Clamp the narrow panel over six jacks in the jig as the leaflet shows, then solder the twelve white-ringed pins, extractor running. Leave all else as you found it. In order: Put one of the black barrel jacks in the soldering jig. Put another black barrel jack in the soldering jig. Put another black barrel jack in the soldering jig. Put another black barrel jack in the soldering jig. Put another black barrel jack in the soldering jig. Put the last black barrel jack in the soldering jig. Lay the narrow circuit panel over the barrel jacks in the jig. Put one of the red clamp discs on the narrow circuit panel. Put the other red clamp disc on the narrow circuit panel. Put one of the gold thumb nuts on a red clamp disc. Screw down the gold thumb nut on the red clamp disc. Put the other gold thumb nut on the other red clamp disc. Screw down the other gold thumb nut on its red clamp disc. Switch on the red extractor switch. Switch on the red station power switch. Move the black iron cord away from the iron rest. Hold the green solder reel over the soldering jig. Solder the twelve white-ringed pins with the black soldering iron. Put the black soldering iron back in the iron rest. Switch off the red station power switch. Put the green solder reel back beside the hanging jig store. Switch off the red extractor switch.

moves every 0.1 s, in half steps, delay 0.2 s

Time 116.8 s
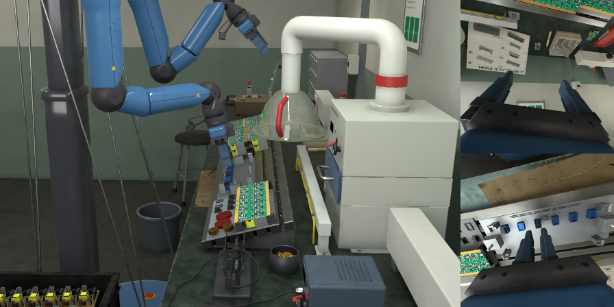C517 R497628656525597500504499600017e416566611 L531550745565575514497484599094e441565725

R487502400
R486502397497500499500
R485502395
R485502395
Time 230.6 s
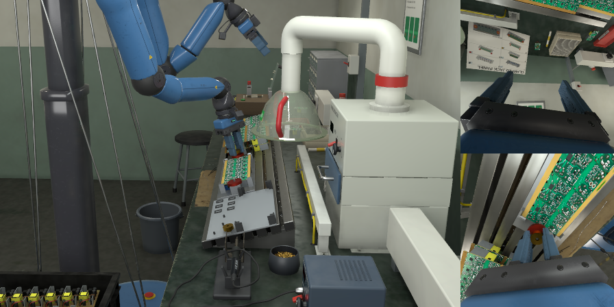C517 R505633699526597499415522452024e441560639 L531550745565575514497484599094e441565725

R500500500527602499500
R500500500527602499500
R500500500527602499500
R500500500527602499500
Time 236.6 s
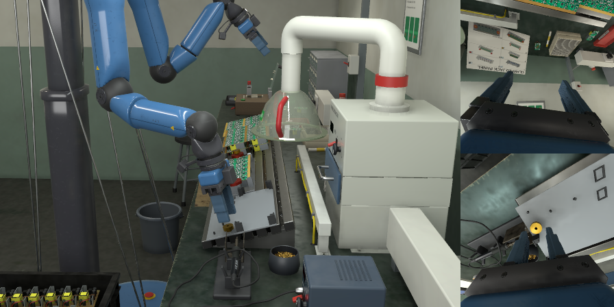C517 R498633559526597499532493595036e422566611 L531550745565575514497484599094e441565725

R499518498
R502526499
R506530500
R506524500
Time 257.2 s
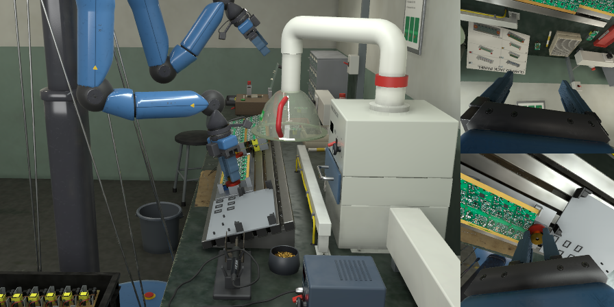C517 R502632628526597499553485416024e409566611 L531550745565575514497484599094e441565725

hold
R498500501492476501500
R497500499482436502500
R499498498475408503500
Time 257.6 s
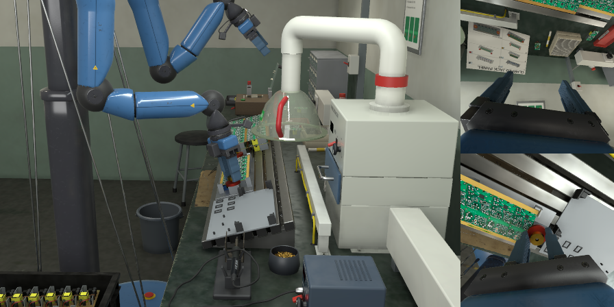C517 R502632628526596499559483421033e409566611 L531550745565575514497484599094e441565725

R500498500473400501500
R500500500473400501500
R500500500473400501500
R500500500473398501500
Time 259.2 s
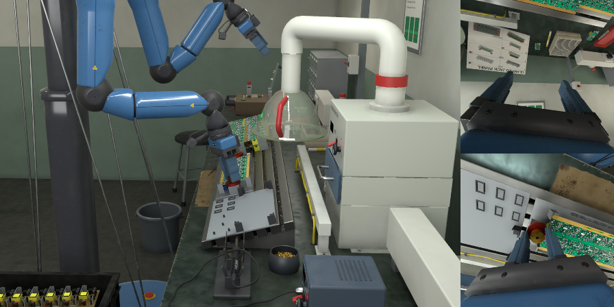C517 R502632628526596499441517579033e409566611 L531550745565575514497484599094e441565725

R500498500471400502500
R500498500471398502500
R500500500473398501500
R500500500473398501500
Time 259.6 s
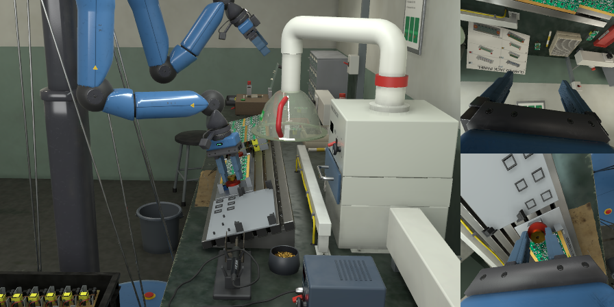C517 R502632628526596499404526510033e409566611 L531550745565575514497484599094e441565725

R499500498473400501500
R500500500473400501500
R500500500471398502500
R500498500471398502500
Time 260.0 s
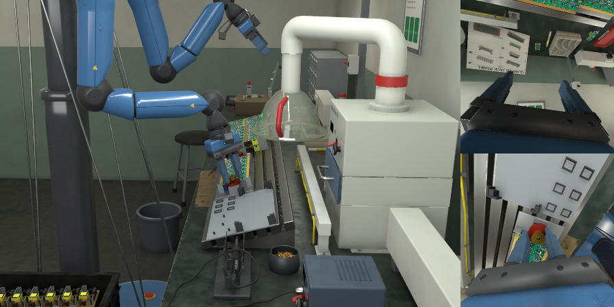C517 R502632628526596499425520436033e409566611 L531550745565575514497484599094e441565725

R500498500473400501500
R500500500479422501500
R500500500490462502500
hold
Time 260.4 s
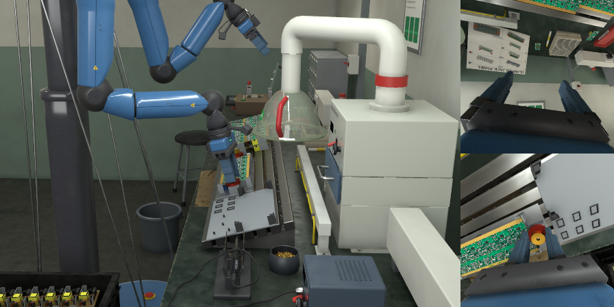C517 R502632628526596499488502401033e409566611 L531550745565575514497484599094e441565725

hold
R498500501500502500467
hold
hold
hold
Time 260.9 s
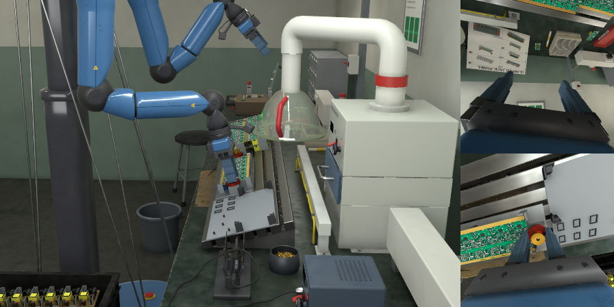C517 R502632628526597499489501401033e409566611 L531550745565575514497484599094e441565725

hold
hold
R500500500502506499500
R500500500512542498500
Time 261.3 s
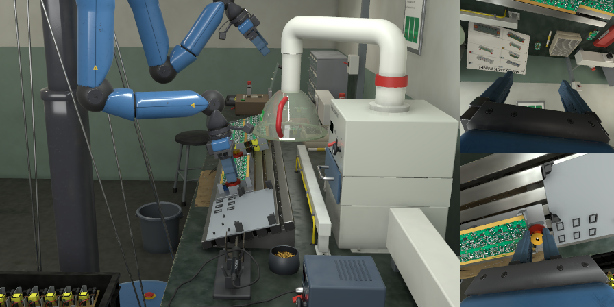C517 R502632628526597498489501401024e409566611 L531550745565575514497484599094e441565725

R500500500523582498500
R501500502527598499500
R501500502529602498500
R501500502528602496500
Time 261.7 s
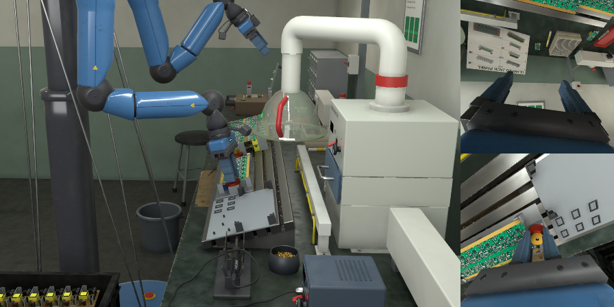C517 R502632628526597498450512414024e409566611 L531550745565575514497484599094e441565725

R501500504528602496500
R503500503529600498500
R503500503529602498500
R503498503528602496500
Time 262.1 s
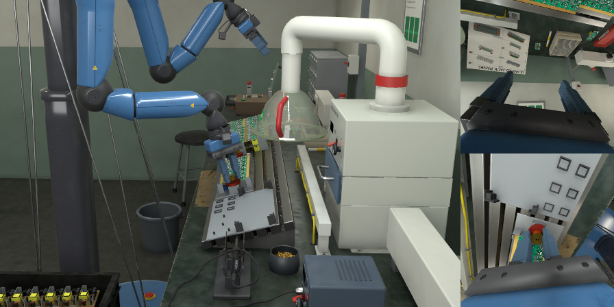C517 R501632628526597498406525476024e409566611 L531549745565575514497484599094e441565725

R503498503528602496500
R506498504528602496500
R506498504526602497500
R505498502526602497500
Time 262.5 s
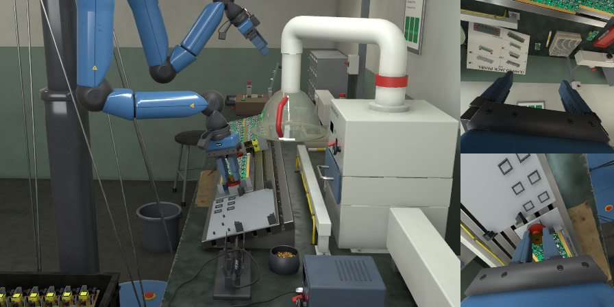C517 R501633628525597499418522554024e409566611 L531549745565575514497484599094e441565725

R507498502528602496500
R507498502528602496500
R507498502526602497500
R507498502526602495500
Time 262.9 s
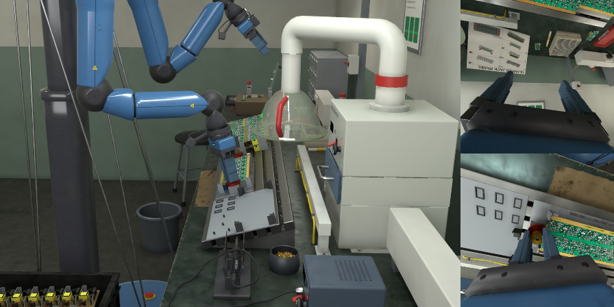C517 R501633628525597499481506598024e409566611 L531549745565575514497484599094e441565725

R508498499526602495500
R508498499526602497500
R506498500526602497500
R506498500526602497500
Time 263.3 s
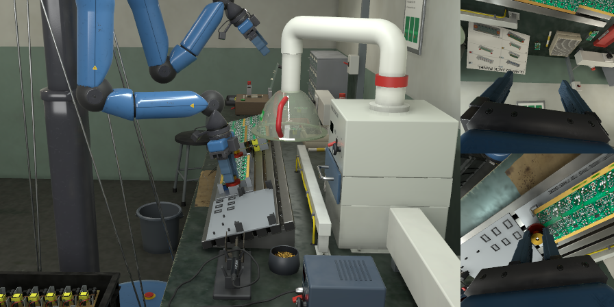C517 R501633628525597499554487583024e409566611 L531549745565575514497484599094e441565725

R506498498526602497500
R506498498526602497500
R506500498526602497500
R504500499526602497500
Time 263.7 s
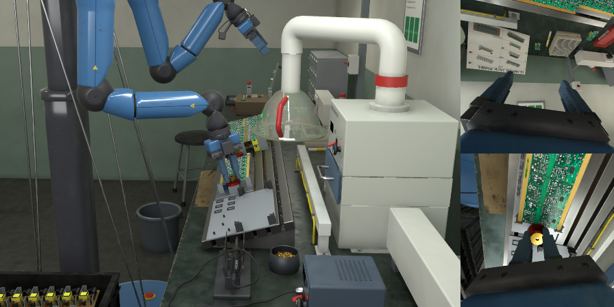C517 R501633629525597499596475508024e409566611 L531550745565575514497484599094e441565725

R503500497526602497500
R503500497525602497500
R503500497523594498500
R501500497515560499500
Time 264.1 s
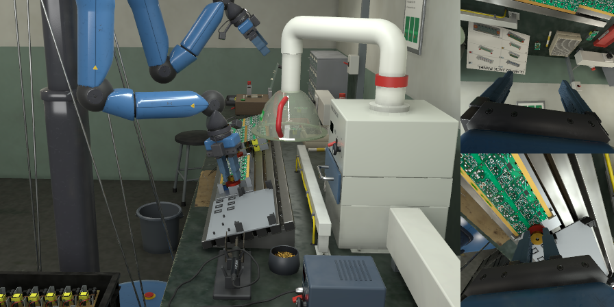C517 R502633628526597500578479442024e409566611 L531550745565575514497484599094e441565725

hold
hold
hold
R502500499499500498510
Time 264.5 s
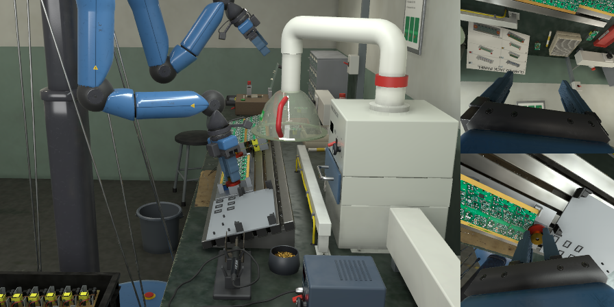C517 R502633628526597499552485416024e409566611 L531550745565575514497484599094e441565725

R502500499499500498509
hold
hold
hold
hold
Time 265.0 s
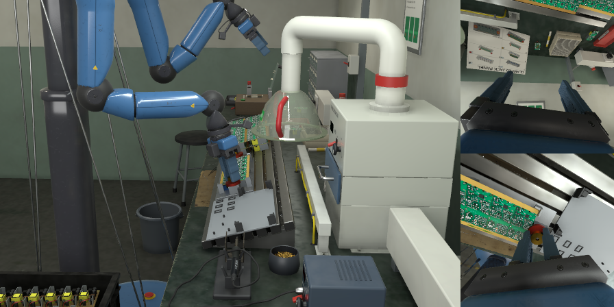C517 R502632628526596499552485416032e409566611 L531550745565575514497484599094e441565725

R497500499494476500500
R497500499482436502500
R500500500475408503500
R500500500473400501500
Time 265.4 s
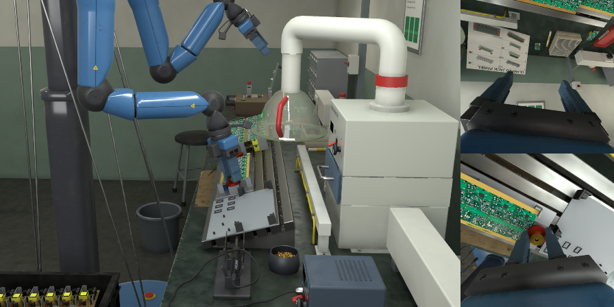C517 R502633628526596499563482425033e409566611 L531550745565575514497484599094e441565725

R500500500473400501500
R500498500473398501500
R500498500473398501500
R500500500473398501500
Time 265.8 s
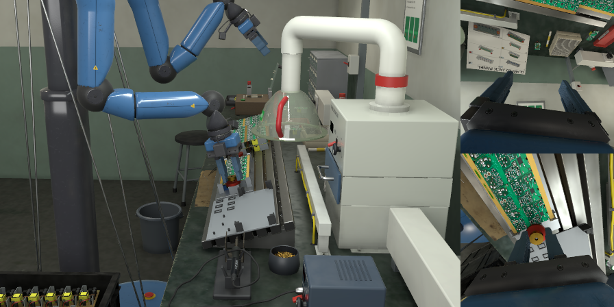C517 R502633628526597499596474493033e409566611 L531550745565575514497484599094e441565725

R500500500473398501500
R500500500473400501500
R500500500473400501500
R500500500471398502500
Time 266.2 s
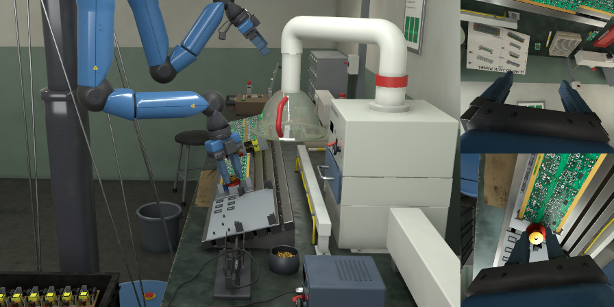C517 R502633628526596499572481567033e409566611 L531550745565575514497484599094e441565725

R500498500471398502500
R498498501473398501500
R500500500473400501500
R499500498473400501500
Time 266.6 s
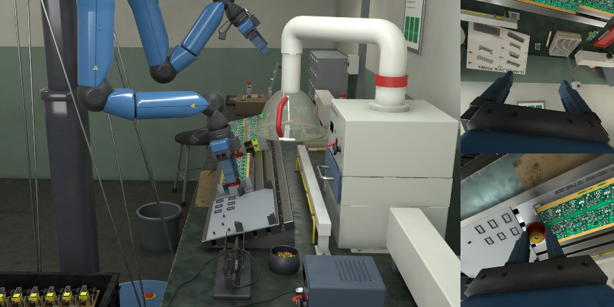C517 R502632628526596499504500600033e409566611 L531550745565575514497484599094e441565725

R500500500473398501500
R500500500473398501500
R500500500471398502500
R500500500471400502500
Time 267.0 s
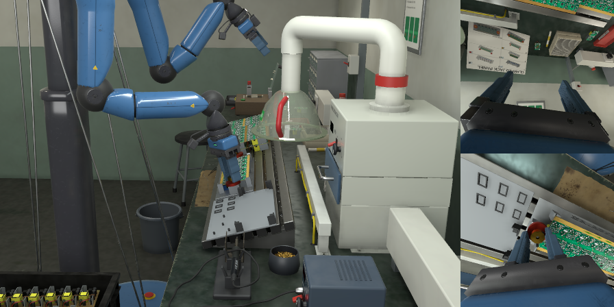C517 R502633628526596499433519572033e409566611 L531550745565575514497484599094e441565725

R500500500473400501500
R500498500473398501500
R498498501473398501500
R498500501473400501500
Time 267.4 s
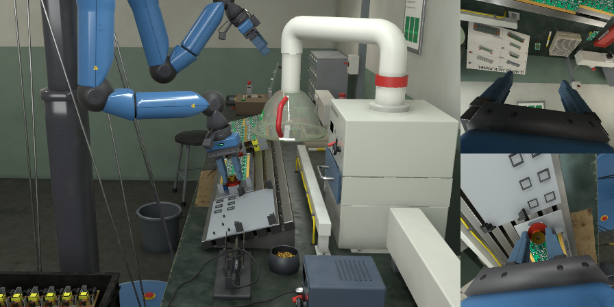C517 R502633628526597499404526491033e409566611 L531550745565575514497484599094e441565725

R500500500473400501500
R500500500473398501500
R500500500473398501500
R499500498471398502500
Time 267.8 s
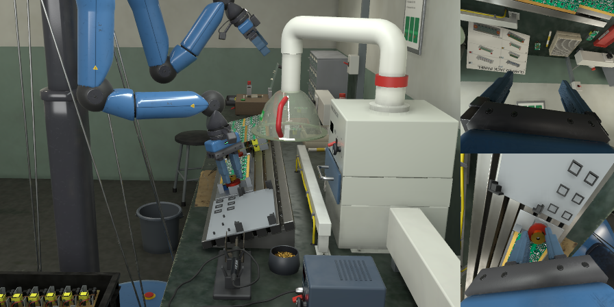C517 R502633628526597499432518429033e409566611 L531550745565575514497484599094e441565725

R500500500479422501500
R500498500489462500500
hold
R500500500500500500500
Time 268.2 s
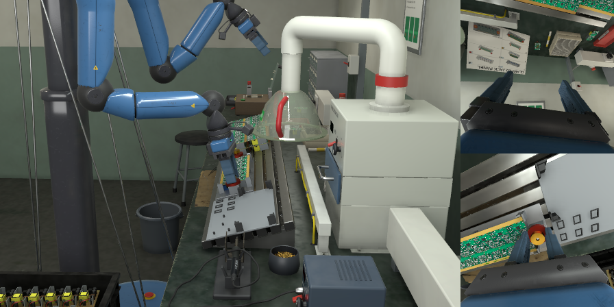C517 R502633628526597499488502401033e409566611 L531550745565575514497484599094e441565725

hold
R500500500500500500467
hold
hold
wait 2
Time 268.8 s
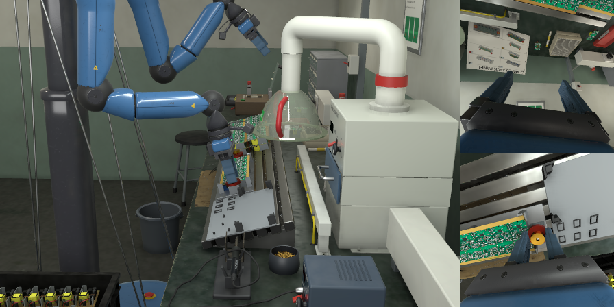C517 R502633628526596499490501401033e409566611 L531550745565575514497484599094e441565725

hold
R500500500506524500500
R500500500519564500500
R500500500525592499500
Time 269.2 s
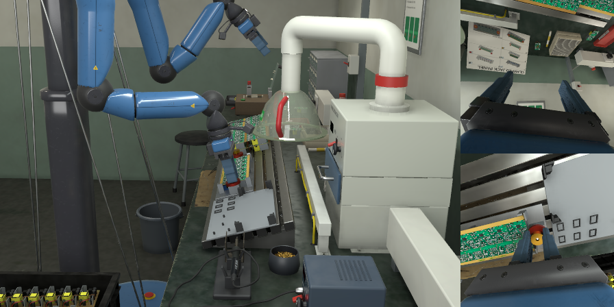C517 R502633628526596499487502401024e409566611 L531550745565575514497484599094e441565725

R501500502527600499500
R501500502527602499500
R501500502527602499500
R501498504526602497500
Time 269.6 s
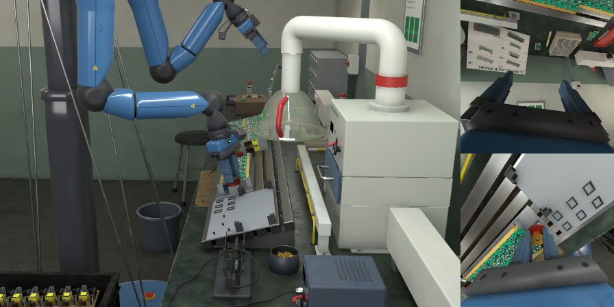C517 R502633628526597499428518433024e409566611 L531549745565575514497484599094e441565725

R501498504526600497500
R501498504529602498500
R504498505528602496500
R504498505528600496500
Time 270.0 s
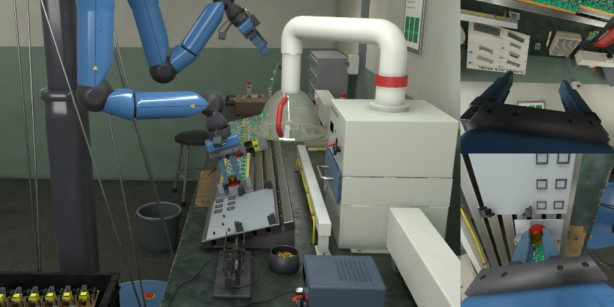C517 R501633628526597498404526506024e409566611 L531550745565575514497484599094e441565725

R506498504528600496500
R506498504528602496500
R506498504528602496500
R507498502528602496500
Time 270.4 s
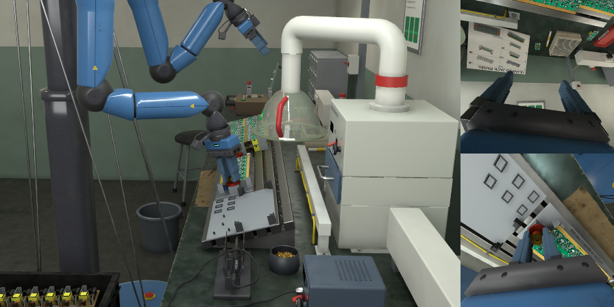C517 R501633628525597498445516582024e409566611 L531549745565575514497484599094e441565725

R507498502528602496500
R507498502526602497500
R509498501526602495500
R508498499526602495500
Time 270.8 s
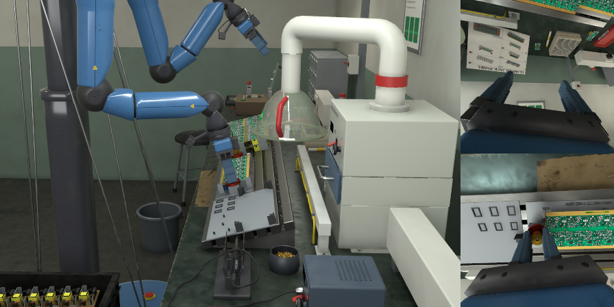C517 R501633628525597499510499600024e409566611 L531549745565575514497484599094e441565725

R508498499526602497500
R508498499526602497500
R506498498526602497500
R506498498526602497500
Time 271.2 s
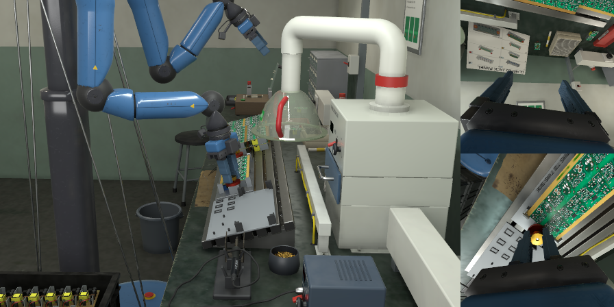C517 R501633629525597499581479554024e409566611 L531549745565575514497484599094e441565725

R505498496526602497500
R505498496526602497500
R503498497526602497500
R503500497525602497500
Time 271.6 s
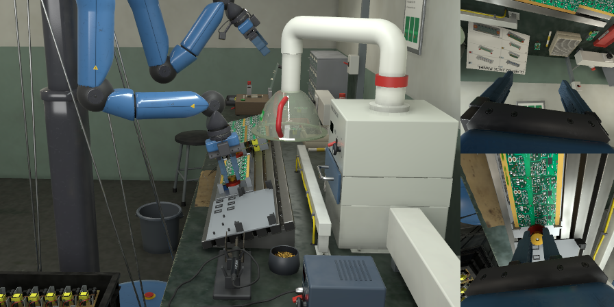C517 R501633629525597500596475488024e409566611 L531550745565575514497484599094e441565725

R503500497525602497500
R501500497520578497500
R501500497510538498500
hold
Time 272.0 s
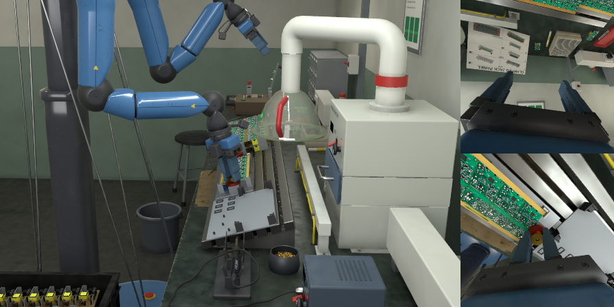C517 R502633628526597499560483422024e409566611 L531550745565575514497484599094e441565725

hold
R501500497498500501510
R501500497498500501509
hold
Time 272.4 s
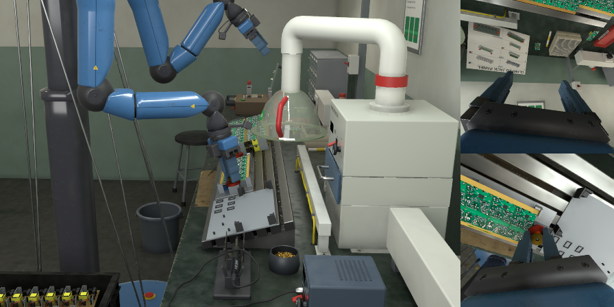C517 R502633628526597499552485416024e409566611 L531550745565575514497484599094e441565725

hold
R500500500497492499500
R500500500489456500500
R498498501477418502500
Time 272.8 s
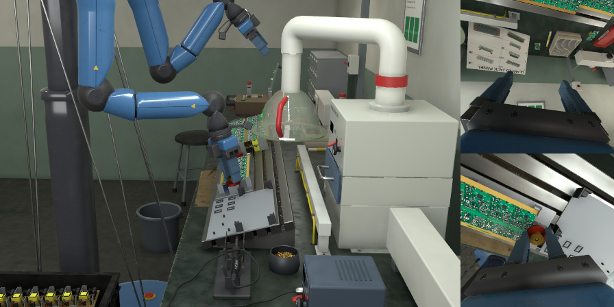C517 R502633628526597499554485417033e409566611 L531550745565575514497484599094e441565725

R500498500473402501500
R500500500473398501500
R500500500473398501500
R500500500473398501500
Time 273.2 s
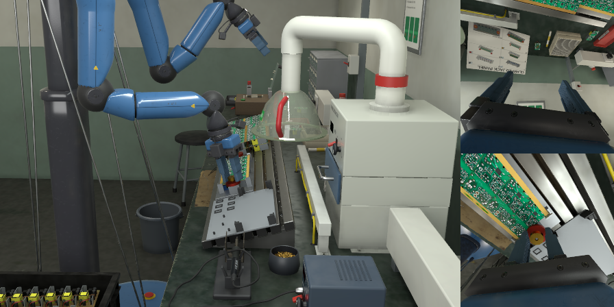C517 R502633628526597499590475464033e409566611 L531550745565575514497484599094e441565725

R500500500473398501500
R500500500473400501500
R500498500473400501500
R500498500471398502500
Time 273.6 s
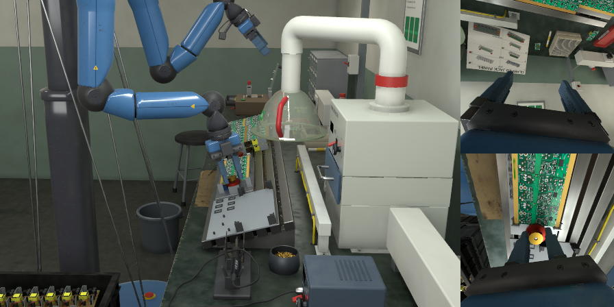C517 R502633628526596499583478551033e409566611 L531550745565575514497484599094e441565725

R498500501471398502500
R500500500473398501500
R499500498473398501500
R500500500473400501500
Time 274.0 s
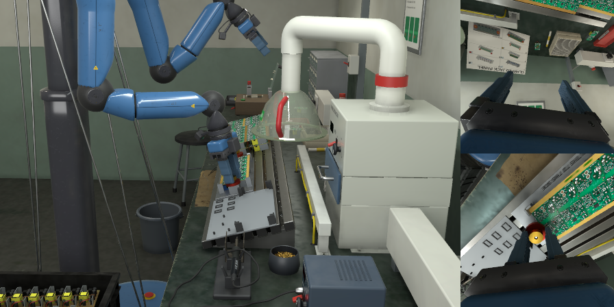C517 R502633628526596499532493595033e409566611 L531550745565575514497484599094e441565725

R500500500473400501500
R500500500471398502500
R500500500471398502500
R500498500473398501500
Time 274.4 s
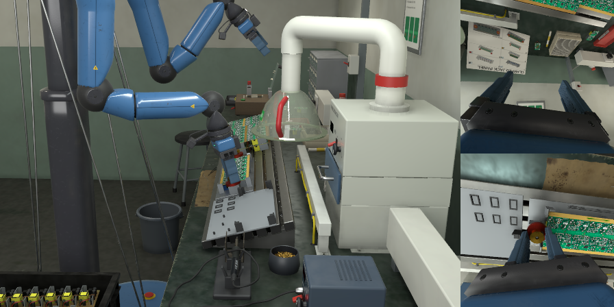C517 R502633628526596499457513589033e409566611 L531550745565575514497484599094e441565725

R500498500473400501500
R500500500473400501500
R500500500471398502500
R500500500471398502500
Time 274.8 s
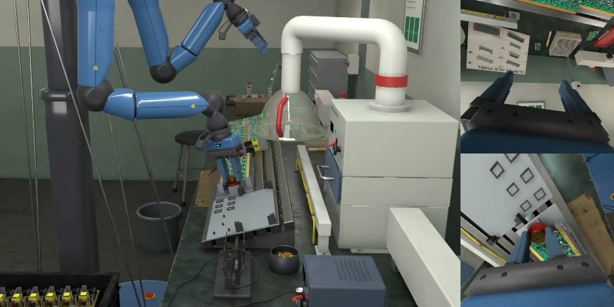C517 R502633628526596499406526521033e409566611 L531550745565575514497484599094e441565725

R500500500473398501500
R500500500473398501500
R498498501473400501500
R498498501473400501500
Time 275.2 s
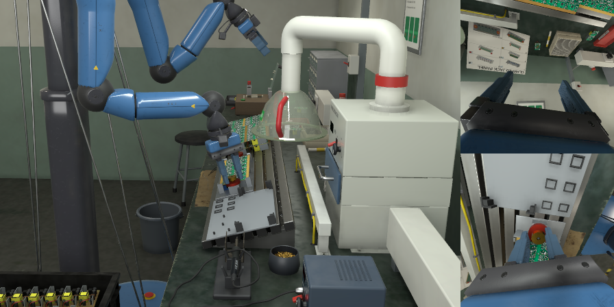C517 R502633628526597499415523452033e409566611 L531550745565575514497484599094e441565725

R499500498473398501500
R499500498473404501500
R500500500484442502500
R500500500496480499500
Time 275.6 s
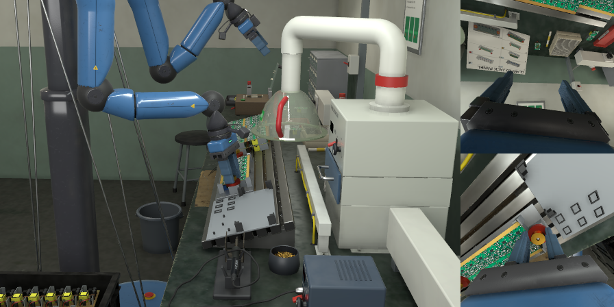C517 R502633628526596499473506404033e409566611 L531550745565575514497484599094e441565725

hold
R500498500500500500500
hold
hold
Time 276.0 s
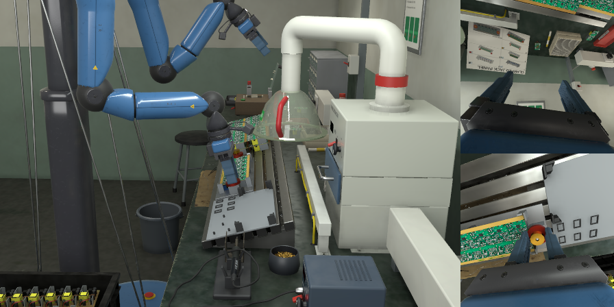C517 R502633628527596499490502401033e409566611 L531550745565575514497484599094e441565725

R500500500500500500467
hold
hold
hold
hold
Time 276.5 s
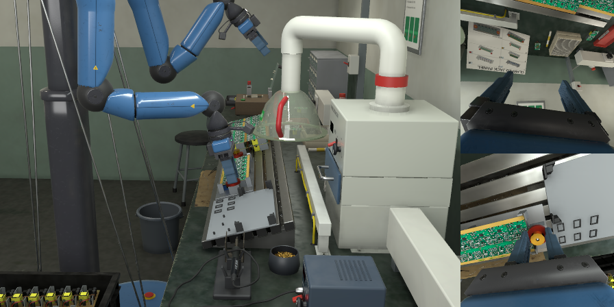C517 R502633628526596499490502400025e409566611 L531550745565575514497484599094e441565725

hold
R498500501503508501500
R498500501513544500500
R500500500521582499500
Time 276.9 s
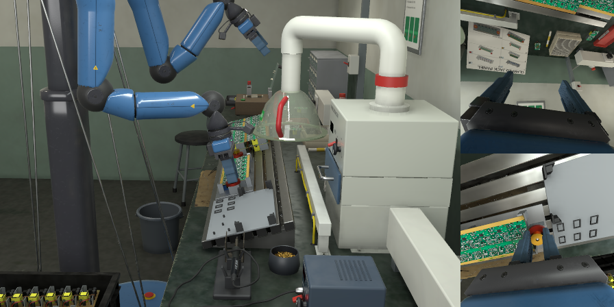C517 R502633628526597499488502401024e409566611 L531550745565575514497484599094e441565725

R499500503527598499500
R501500502527602499500
R501500502527602499500
R501500504527602499500
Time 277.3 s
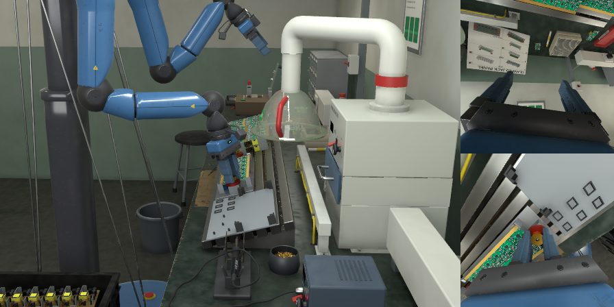C517 R502633628526597499428518433024e409566611 L531549745565575514498484599094e441565725

R501500504529602498500
R501500504526598497500
R504500505520574497500
R504500505514546497500
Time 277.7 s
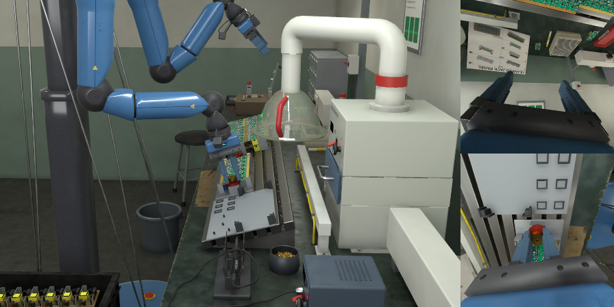C517 R501633628526597498404526505024e409566611 L531549745565575514497484599094e441565725

R504500505510536498500
R504498505510534498500
R506498504510534498500
R506498504512538498500
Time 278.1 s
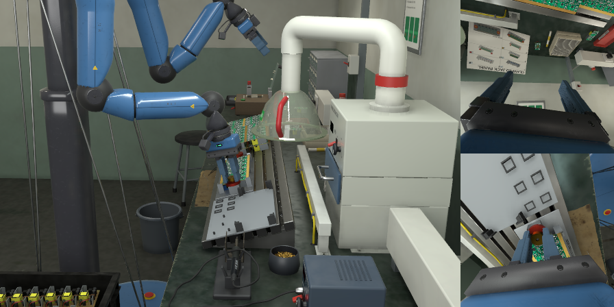C517 R501633628525597498412524540024e409566611 L531549745565575514497484599094e441565725

R506498504518562498500
R506498504522582496500
R506498504520570497500
R508498504514548497500
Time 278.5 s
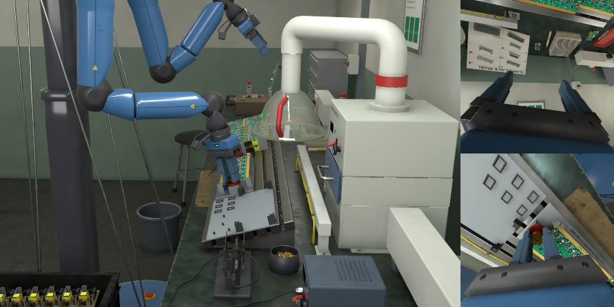C517 R501633628525597498436518575024e409566611 L531549745565575514497484599094e441565725

R508498504511536496500
R508498504509534497500
R508498504509534497500
R507498502509534497500
